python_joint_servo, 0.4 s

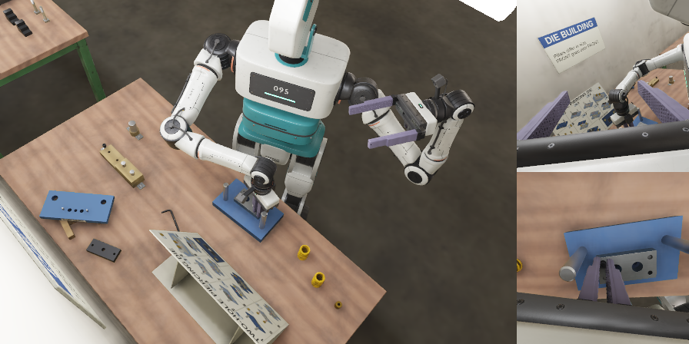R joints 74 8 -83 94 -105 95 121, 394 36 58, -1 1 -100, -60 -80 0, 12. L joints 29 53 52 130 -53 92 -8, 282 251 491, 51 -85 -15, -85 -47 -22, 128. Torso joints 403. Base. Camera 1012 154 1283, -53 -12 -84, -32 94 7
right.servo_j([1.289, 0.131, -1.453, 1.638, -1.838, 1.661, 2.117])
right.gripper.move(0.012)
left.servo_j([0.514, 0.919, 0.900, 2.273, -0.921, 1.598, -0.135])
left.gripper.move(0.128)
torso.move(0.403)
base.move(0.000, 0.000, 0.000)

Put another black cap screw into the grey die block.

right.servo_j([1.295, 0.132, -1.446, 1.642, -1.831, 1.668, 2.125])
right.gripper.move(0.027)
